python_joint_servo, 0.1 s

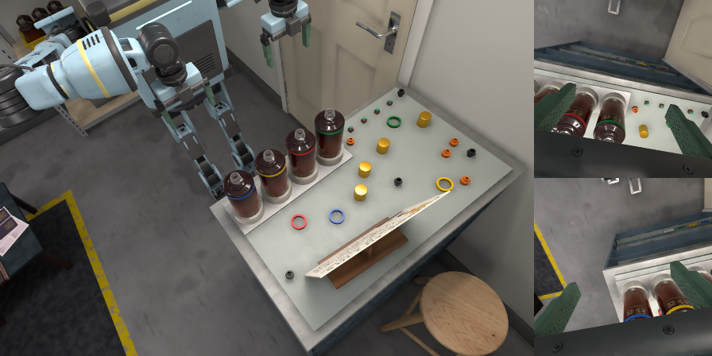R joints 124 29 -97 115 -69 86 -96, 355 -86 287, 0 0 -100, 0 100 0, 110. L joints 128 50 -98 118 111 -94 67, 372 220 316, 0 0 -100, 0 100 0, 110. Torso joints 506. Base. Camera 1008 -184 910, -49 19 -85, 56 82 -14
right.servo_j([2.161, 0.514, -1.686, 2.012, -1.209, 1.499, -1.675])
right.gripper.move(0.110)
left.servo_j([2.231, 0.880, -1.710, 2.052, 1.946, -1.635, 1.165])
left.gripper.move(0.110)
torso.move(0.506)
base.move(0.000, 0.000, 0.000)

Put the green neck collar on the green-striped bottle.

right.servo_j([2.162, 0.517, -1.685, 2.013, -1.208, 1.499, -1.676])
left.servo_j([2.233, 0.877, -1.710, 2.052, 1.948, -1.636, 1.168])
base.move(0.050, -0.023, -0.038)
